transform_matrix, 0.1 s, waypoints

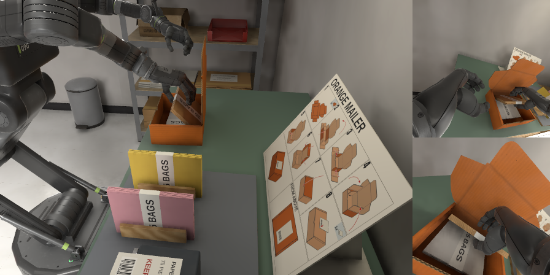R 539 4 917, 30 2 -95, 95 11 30, 33, tips 15 22 124, 21 70 126, 4 69 125, -12 69 122, -28 70 109. L 486 239 1013, 15 -85 -50, -98 -18 0, 35, tips 15 -21 124, 21 -72 125, 4 -72 125, -12 -73 122, -28 -75 109. Base. Camera 703 -861 1370, -8 82 -56, 99 10 1
right matrix: -0.109 0.948 0.300 0.539 0.994 0.107 0.024 0.004 -0.009 0.301 -0.954 0.917; gripper: 0.033; thumb: 0.015 0.022 0.124; index: 0.021 0.070 0.126; middle: 0.004 0.069 0.125; ring: -0.012 0.069 0.122; little: -0.028 0.070 0.109
left matrix: 0.087 -0.984 0.154 0.486 -0.490 -0.177 -0.853 0.239 0.867 -0.001 -0.498 1.013; gripper: 0.035; thumb: 0.015 -0.021 0.124; index: 0.021 -0.072 0.125; middle: 0.004 -0.072 0.125; ring: -0.012 -0.073 0.122; little: -0.028 -0.075 0.109
base: 0.000 0.000 0.000

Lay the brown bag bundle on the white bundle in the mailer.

right matrix: -0.098 0.965 0.244 0.534 0.995 0.095 0.022 0.003 -0.002 0.245 -0.969 0.903; gripper: 0.050; thumb: 0.015 0.012 0.124; index: 0.021 0.077 0.126; middle: 0.004 0.077 0.125; ring: -0.012 0.078 0.122; little: -0.028 0.080 0.109
left matrix: 0.083 -0.985 0.153 0.485 -0.493 -0.174 -0.853 0.238 0.866 -0.004 -0.500 1.013; gripper: 0.036; thumb: 0.015 -0.022 0.124; little: -0.028 -0.074 0.109
